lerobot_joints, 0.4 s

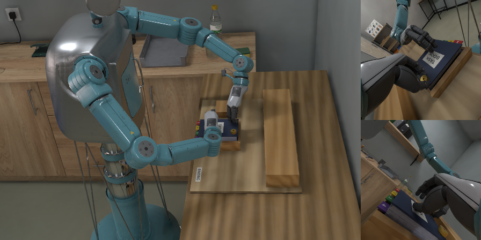R joints 41 30 -62 74 140 -51 -103, 421 -5 941, 0 71 -70, 0 70 71, 20, tips 15 30 124, 24 64 126, 6 65 125. L joints 76 14 -93 52 119 -62 -80, 510 41 933, 0 0 -100, 24 97 0, 12, tips 17 -33 125, 25 -61 126, 6 -58 125. Torso joints 402. Base. Camera 599 -1634 2138, -15 80 -58, 99 11 -10
{"right_j1.pos": 40.8, "right_j2.pos": 29.6, "right_j3.pos": -62.4, "right_j4.pos": 74.4, "right_j5.pos": 140.2, "right_j6.pos": -50.7, "right_j7.pos": -102.7, "right_grip.pos": 21, "right_thumb_x.pos": 15.2, "right_thumb_y.pos": 29.8, "right_thumb_z.pos": 123.8, "right_index_x.pos": 24.2, "right_index_y.pos": 64.4, "right_index_z.pos": 125.7, "right_middle_x.pos": 6.2, "right_middle_y.pos": 65.1, "right_middle_z.pos": 125.3, "left_j1.pos": 75.7, "left_j2.pos": 14.1, "left_j3.pos": -92.7, "left_j4.pos": 51.7, "left_j5.pos": 118.7, "left_j6.pos": -61.9, "left_j7.pos": -79.6, "left_grip.pos": 12, "left_thumb_x.pos": 16.7, "left_thumb_y.pos": -32.7, "left_thumb_z.pos": 124.5, "left_index_x.pos": 25.2, "left_index_y.pos": -60.8, "left_index_z.pos": 125.5, "left_middle_x.pos": 5.7, "left_middle_y.pos": -57.8, "left_middle_z.pos": 124.7, "t1.pos": 402.2, "forward.pos": 0.0, "left.pos": 0.0, "turn_left.pos": 0.0}

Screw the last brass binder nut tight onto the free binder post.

{"right_j1.pos": 40.5, "right_j2.pos": 29.3, "right_j3.pos": -62.5, "right_j4.pos": 73.3, "right_j5.pos": 140.0, "right_j6.pos": -51.0, "right_j7.pos": -103.4, "right_grip.pos": 43, "right_thumb_x.pos": 13.2, "right_thumb_y.pos": 8.0, "right_thumb_z.pos": 125.7, "right_index_x.pos": 24.2, "right_index_y.pos": 64.3, "right_index_z.pos": 125.7, "right_middle_x.pos": 6.2, "right_middle_y.pos": 65.1, "right_middle_z.pos": 125.3, "left_j1.pos": 75.8, "left_j2.pos": 13.9, "left_j3.pos": -92.7, "left_j4.pos": 51.3, "left_j5.pos": 118.7, "left_j6.pos": -61.8, "left_j7.pos": -79.5, "left_grip.pos": 0, "left_thumb_x.pos": 14.2, "left_thumb_y.pos": -57.2, "left_thumb_z.pos": 114.5, "left_index_x.pos": 22.0, "left_index_y.pos": -47.7, "left_index_z.pos": 120.7, "left_middle_x.pos": 5.3, "left_middle_y.pos": -48.5, "left_middle_z.pos": 119.7, "t1.pos": 401.8, "forward.pos": 0.0, "left.pos": 0.1, "turn_left.pos": 0.0}
